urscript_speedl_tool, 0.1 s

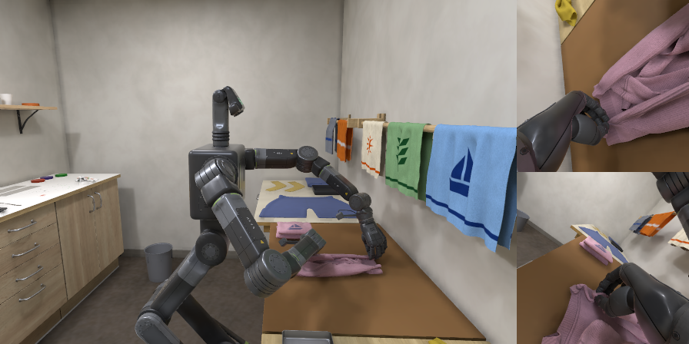R 182 555 1176, 4 91 42, 8 -42 90, 0, tips 15 43 122, 22 57 126, 4 56 124, -13 52 121, -28 54 110. L 449 559 1179, 15 94 31, -23 -27 93, 0, tips 15 -44 122, 21 -57 125, 4 -55 124, -12 -53 122, -27 -56 109. Base. Camera 1390, 0 18 98, 100 1 0

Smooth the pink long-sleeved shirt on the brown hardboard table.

speedl(in_tool([0.000, 0.000, 0.017, 0.00, 0.00, 0.00]), a=5) # right
rq_move(255) # right
set_thumb([0.000, 0.000, 0.000]) # right
set_index([0.000, 0.000, 0.000]) # right
set_middle([0.000, 0.000, 0.000]) # right
set_ring([0.000, 0.000, 0.000]) # right
set_little([0.000, 0.000, 0.000]) # right
speedl(in_tool([0.000, -0.002, 0.016, 0.00, 0.00, 0.00]), a=5) # left
rq_move(255) # left
set_thumb([0.000, 0.000, 0.000]) # left
set_index([0.000, 0.000, 0.000]) # left
set_middle([0.000, 0.000, 0.000]) # left
set_ring([0.000, 0.000, 0.000]) # left
set_little([0.000, 0.000, 0.000]) # left
set_base([0.000, 0.000, 0.00])
